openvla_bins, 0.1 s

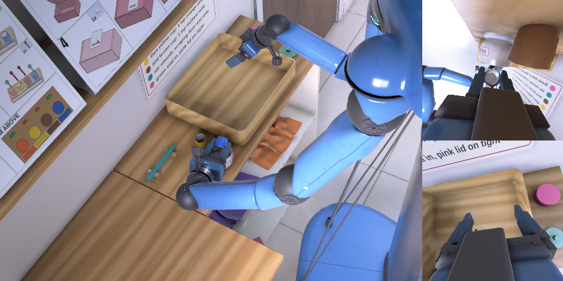R 90 -284 2019, -47 22 86, 53 -70 47, 94. L 28 16 1846, 39 -61 69, -92 -25 30, 35. Base. Camera 1554, -10 -60 -79

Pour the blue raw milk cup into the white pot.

128 128 128 128 128 128 255 128 128 128 128 128 128 86 128 128 128
